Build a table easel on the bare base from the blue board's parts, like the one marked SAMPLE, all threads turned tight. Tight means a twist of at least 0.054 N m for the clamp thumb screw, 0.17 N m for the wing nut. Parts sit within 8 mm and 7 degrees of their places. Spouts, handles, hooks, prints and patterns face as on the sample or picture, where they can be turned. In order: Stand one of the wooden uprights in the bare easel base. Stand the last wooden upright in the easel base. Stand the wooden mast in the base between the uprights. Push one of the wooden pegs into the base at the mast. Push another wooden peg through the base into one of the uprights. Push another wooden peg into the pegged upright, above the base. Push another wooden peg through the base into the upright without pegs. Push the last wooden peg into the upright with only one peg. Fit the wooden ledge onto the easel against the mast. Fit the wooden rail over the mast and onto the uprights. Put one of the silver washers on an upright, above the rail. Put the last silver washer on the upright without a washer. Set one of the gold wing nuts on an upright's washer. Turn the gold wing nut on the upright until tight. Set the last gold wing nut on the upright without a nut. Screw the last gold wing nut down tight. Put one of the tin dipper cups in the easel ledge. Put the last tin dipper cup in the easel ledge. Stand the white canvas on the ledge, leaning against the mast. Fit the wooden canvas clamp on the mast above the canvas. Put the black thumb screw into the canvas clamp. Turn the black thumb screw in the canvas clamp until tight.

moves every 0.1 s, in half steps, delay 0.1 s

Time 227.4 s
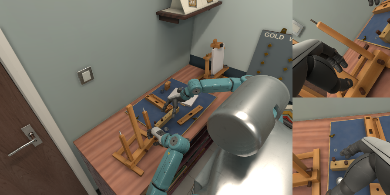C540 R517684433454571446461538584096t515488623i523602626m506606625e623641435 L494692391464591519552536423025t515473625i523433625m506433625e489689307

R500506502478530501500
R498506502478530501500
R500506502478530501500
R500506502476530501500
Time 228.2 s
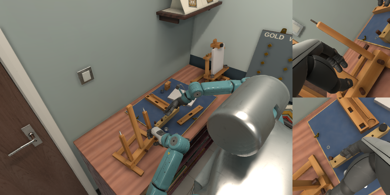C540 R516686434429552452497565576096t515488623i523602626m506606625e624644434 L494692391464591519552536423025t515473625i523433625m506433625e489689307

R500506500476530501500
R500506502476530501500e500498500
R500506502478530499500
R498504500478530499500
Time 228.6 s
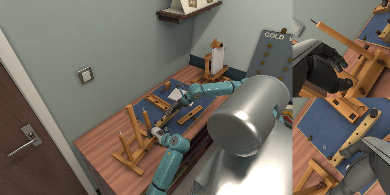C540 R516687435419544461512577562096t515488623i523602626m506606625e624644434 L494692391464591519552536423025t515473625i523433625m506433625e489689307

R498504498478530501500
R500504500480528501500
R500504500484520501500
R500504500490512501500
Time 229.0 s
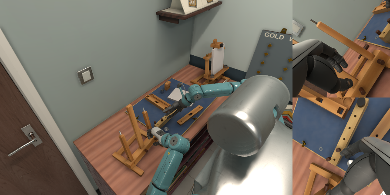C540 R515688435412539473523586546096t515488623i523602626m506606625e624645434 L494692391464591519552536423025t515473625i523433625m506433625e489689307

R498502500496506500500
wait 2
R500500500500500500500
hold
B499497500
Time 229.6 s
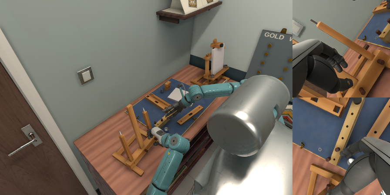C540 R515688436411538475525587542096t515488623i523602626m506606625e623646433 L494692391464591519552536423025t515473625i523433625m506433625e489689307

B499486500
B499471501
B499459501
B499457501
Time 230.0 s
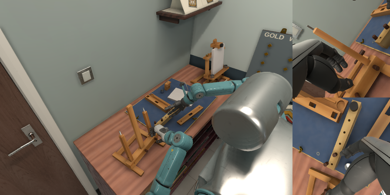C540 R521688441411538475525587542096t515488623i523602626m506606625e628646438 L499692396465591519552536423025t515473625i523433625m506433625e494689311

B499464501
B499479500
hold
hold
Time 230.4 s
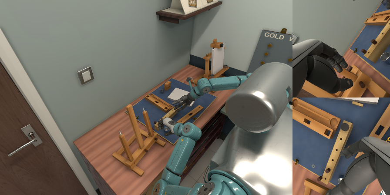C540 R531688451411537475525587542096t515488623i523602626m506606625e638646449 L509692406464591519552536423025t515473625i523433625m506433625e505689321

hold
hold
hold
hold
